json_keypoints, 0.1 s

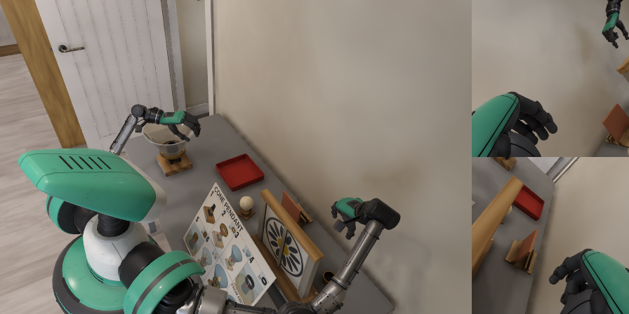R 554 -381 327, 12 -2 -99, 48 88 4, 43, tips 15 7 125, 15 86 126, 6 44 75, -10 40 66, -21 39 60. L 508 263 338, 37 -52 -77, -45 63 -63, 35, tips 15 -22 124, 21 -72 125, 4 -72 125, -12 -72 121, -28 -75 109. Base. Camera -123 -559 1141, 55 51 -66, 69 -72 2
{"right": {"points": [540.0, -378.9, 445.8, 539.1, -408.9, 325.5, 569.1, -354.0, 327.9], "thumb": [15.1, 7.2, 124.5], "index": [15.3, 86.1, 125.8], "middle": [6.0, 43.6, 74.8], "ring": [-9.9, 40.2, 66.4], "little": [-20.9, 38.9, 59.7]}, "left": {"points": [463.5, 325.1, 430.8, 495.3, 280.6, 320.6, 520.0, 246.0, 355.3], "thumb": [15.2, -22.0, 124.0], "index": [21.1, -72.2, 124.9], "middle": [4.3, -71.8, 125.0], "ring": [-12.2, -72.0, 121.3], "little": [-27.7, -74.8, 109.2]}, "base": [0.0, 0.0, 0.000]}

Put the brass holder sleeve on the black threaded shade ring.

{"right": {"points": [544.2, -394.4, 395.2, 548.4, -426.3, 275.4, 572.9, -368.8, 277.3], "thumb": [15.1, 7.1, 124.5], "index": [15.5, 86.1, 125.7], "middle": [6.0, 43.6, 74.9], "little": [-20.6, 39.0, 59.8]}, "left": {"points": [463.4, 325.0, 431.0, 495.2, 280.4, 320.7, 519.8, 245.9, 355.4], "thumb": [15.3, -21.4, 124.0], "middle": [4.3, -71.7, 125.0], "ring": [-12.1, -71.9, 121.2]}, "base": [0.0, -0.1, 0.000]}
